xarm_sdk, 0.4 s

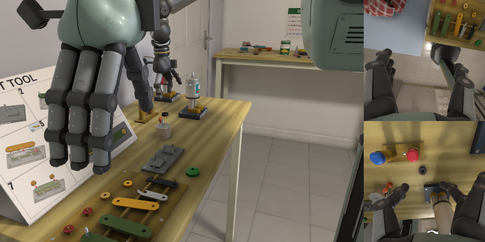R 580 -294 950, -3 -4 -100, -9 -100 4, 66, tips 0 -43 145, 23 103 129, 0 41 146, -23 102 129. L 357 432 1147, 0 0 -100, 0 -100 0, 126, tips 0 76 145, 23 -74 147, 0 -74 147, -23 -74 147. Base. Camera 202 685 1269, 28 -88 -39, -96 -30 -1
right.set_servo_cartesian([579.6, -293.7, 949.8, 177.7, 1.3, -5.2])
right.set_gripper_position(444)
right.move_thumb(0.0, -42.9, 144.7)
right.move_index(23.0, 102.9, 128.9)
right.move_middle(0.0, 40.7, 146.3)
right.move_ring(-23.0, 102.5, 129.0)
left.set_servo_cartesian([356.9, 431.7, 1146.8, 179.9, 0.1, 0.0])
left.set_gripper_position(850)
left.move_thumb(0.0, 75.7, 144.9)
left.move_index(23.0, -74.0, 146.6)
left.move_middle(0.0, -74.0, 146.6)
left.move_ring(-23.0, -74.0, 146.6)
base.move(0.0, 0.0, 0.0)

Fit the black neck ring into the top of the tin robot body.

right.set_servo_cartesian([581.9, -292.9, 893.4, 177.8, 0.8, -5.4])
right.set_gripper_position(446)
right.move_thumb(0.0, -43.1, 144.9)
right.move_index(23.0, 103.0, 129.1)
right.move_middle(0.0, 40.5, 146.2)
right.move_ring(-23.0, 102.4, 129.0)
left.set_servo_cartesian([356.8, 431.7, 1146.9, 179.9, 0.2, 0.0])
base.move(0.0, -0.1, 0.0)
